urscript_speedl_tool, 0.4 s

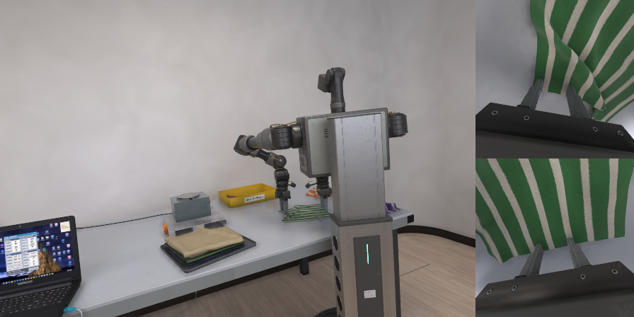R 451 524 1571, 0 100 0, 0 0 100, 48. L 223 524 1610, 0 100 0, 27 0 -96, 48. Base. Camera 545, -1 12 99, 99 11 0

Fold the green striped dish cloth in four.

speedl(in_tool([0.001, 0.001, 0.007, 0.00, 0.00, 0.00]), a=5) # right
rq_move(144) # right
speedl(in_tool([0.000, 0.002, 0.007, 0.00, 0.00, 0.00]), a=5) # left
rq_move(145) # left
set_base([0.000, 0.000, 0.000])
